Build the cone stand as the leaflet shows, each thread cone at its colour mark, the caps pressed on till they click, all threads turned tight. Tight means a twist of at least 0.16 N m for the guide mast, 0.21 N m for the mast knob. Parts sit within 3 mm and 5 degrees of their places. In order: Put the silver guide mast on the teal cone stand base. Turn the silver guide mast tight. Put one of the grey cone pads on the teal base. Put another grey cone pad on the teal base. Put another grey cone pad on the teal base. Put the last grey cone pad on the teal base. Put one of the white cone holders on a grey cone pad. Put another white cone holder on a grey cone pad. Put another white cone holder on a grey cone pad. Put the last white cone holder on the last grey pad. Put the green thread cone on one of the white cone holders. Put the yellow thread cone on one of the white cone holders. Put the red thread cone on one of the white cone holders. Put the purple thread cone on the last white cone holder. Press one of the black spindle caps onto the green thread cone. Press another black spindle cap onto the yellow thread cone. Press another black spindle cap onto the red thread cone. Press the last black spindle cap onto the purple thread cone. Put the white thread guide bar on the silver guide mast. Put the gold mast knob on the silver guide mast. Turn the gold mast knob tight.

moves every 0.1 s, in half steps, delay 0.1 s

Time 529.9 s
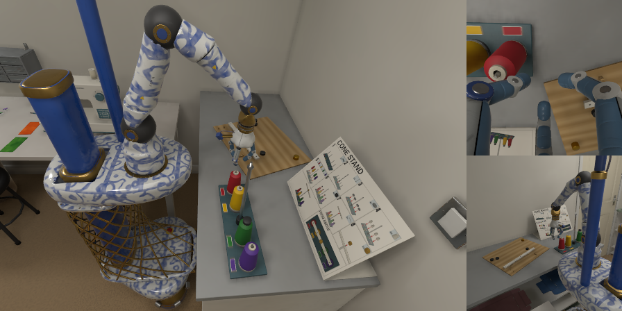C541 R522649424495600504534498594039t500473647i524514647m476514647e465535410

R556532586500496497500
R557534585498496496500
R559538583
R557540582498498496500
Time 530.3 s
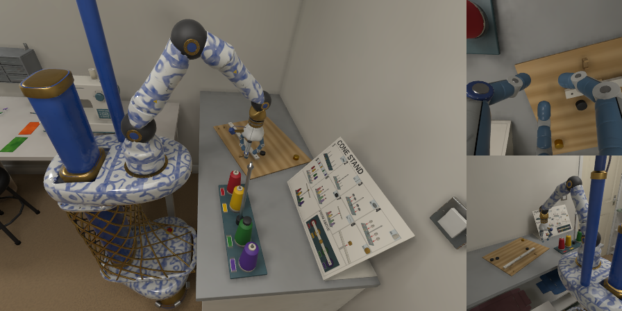C541 R534656443496600503531499595039t500473647i524514647m476514647e480544418

R560542579498496496500
R561544578498496496500
R559546575498496496500
R556546569501496496500
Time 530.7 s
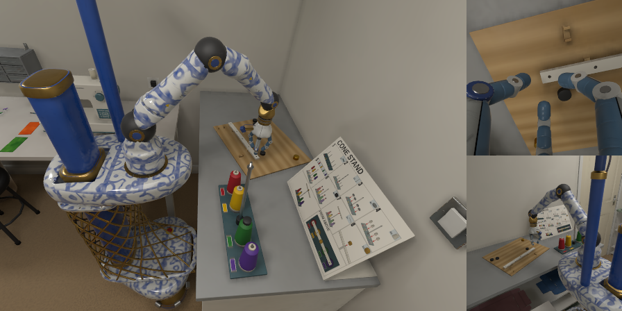C541 R547665460497600501529500596039t500473647i524514647m476514647e492557429

R542542551501496496500
R526538528
R513526512
hold
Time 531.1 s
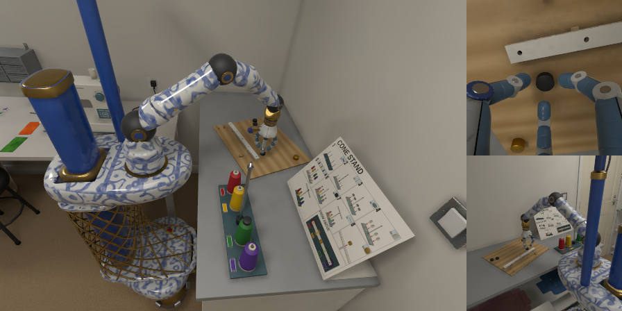C541 R555674469498600500526500596039t500473647i524514647m476514647e498567434

hold
hold
R500516497499500499500
R501530496
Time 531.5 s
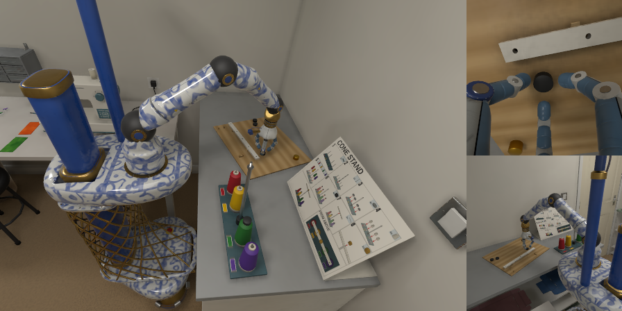C541 R555675470499600501526500596039t500473647i524514647m476514647e498567434

R501524499
hold
Rm499501500
Rt500499500
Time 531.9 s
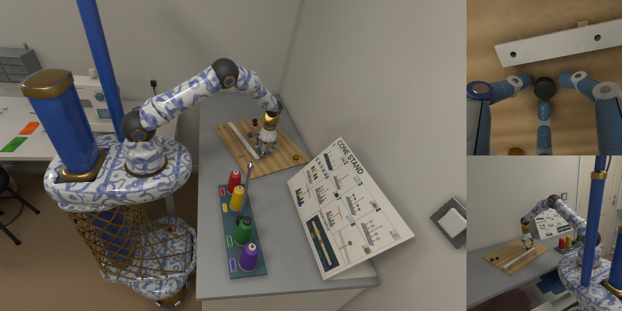C541 R556679469500600500526500596039t500473646i524514647m476514646e499569435

Rt500503500i498498500m502499500
Rt500508500i493495500m507496500
R500500500t500512500i490494500m510494500
Rt500503499i497498499m502499499
Rt500506498i493496497m507496497
